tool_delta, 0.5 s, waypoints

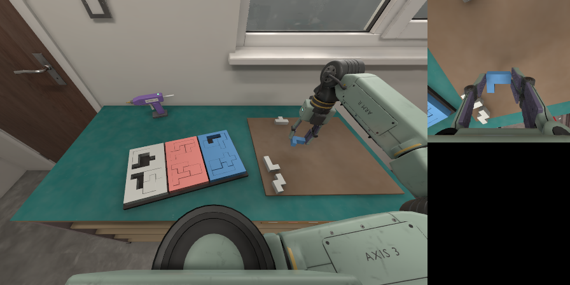R 345 422 385, 0 100 -3, 96 -1 -29, 49. Base. Head 0 50. Camera 516, 0 77 64, 100 0 0

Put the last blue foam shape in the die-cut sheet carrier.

R476312498500495465499 E501500
